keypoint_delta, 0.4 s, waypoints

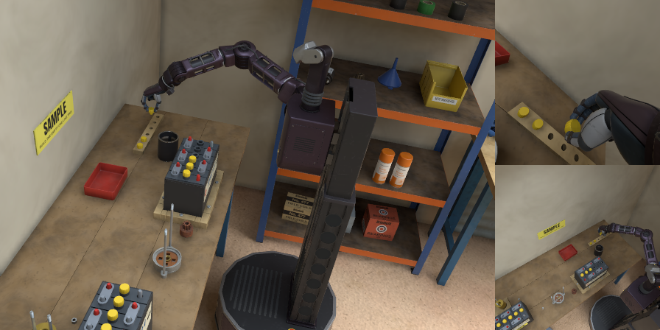R -243 1082 1761, 0 100 0, -99 0 15, 17, tips 13 24 104, 20 53 105, 5 54 106, -8 35 48, -18 34 43. Base. Camera 2011, 8 59 80, 99 -13 0

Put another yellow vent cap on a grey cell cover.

R524454412486500502515500498t501515495i499495499m500491496r500501499l500501500 B500500500
